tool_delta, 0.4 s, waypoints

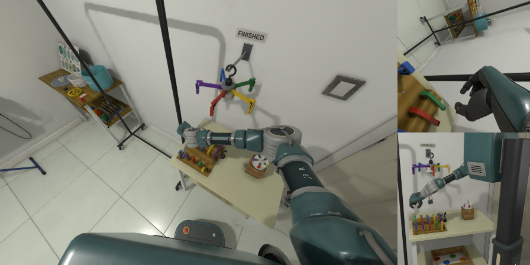R -63 634 470, 28 82 51, -84 -4 54, 10, tips 15 27 124, 16 62 124, 6 43 75, -10 41 66, -21 39 59. Base. Camera 786, 0 80 60, 100 0 0

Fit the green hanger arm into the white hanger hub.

R521502559500500499501t500501500i499504501m500500500r499500500l500500501 B500500500
